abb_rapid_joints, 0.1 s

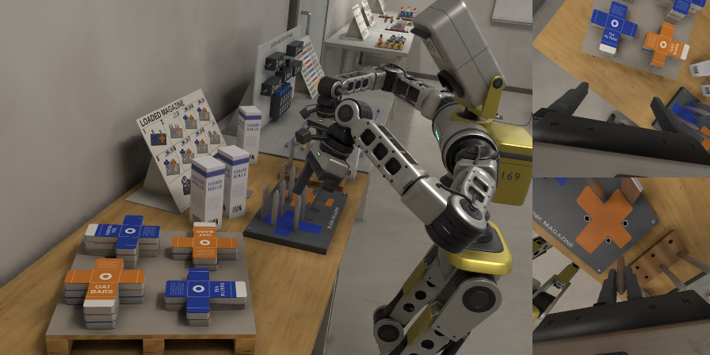R joints 102 55 -99 110 -83 89 1, 419 -233 155, 0 -1 -100, 81 -59 1, 15. L joints 79 76 -51 116 -99 104 -126, 417 382 266, 35 13 -93, 34 -94 0, 110. Torso joints 429. Base. Camera 358 1423 771, 13 -91 -40, -98 -18 9
T_ROB_R: MoveAbsJ [102.3,54.7,-99.2,109.6,-83.4,88.8,0.6], vmax, fine, tool0;
T_ROB_R: g_MoveTo 15.2;
T_ROB_L: MoveAbsJ [78.8,76.4,-51.0,115.5,-99.3,104.2,-126.5], vmax, fine, tool0;
T_ROB_L: g_MoveTo 110.0;
Set_torso [428.9];
Set_base [0.0,0.0,0.0];

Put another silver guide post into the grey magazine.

T_ROB_R: MoveAbsJ [102.6,45.8,-99.2,108.0,-81.9,87.4,7.7], vmax, fine, tool0;
T_ROB_R: g_MoveTo 0.2;
T_ROB_L: MoveAbsJ [78.7,76.5,-51.1,115.6,-99.3,104.1,-126.5], vmax, fine, tool0;
Set_base [-0.1,0.0,0.0];
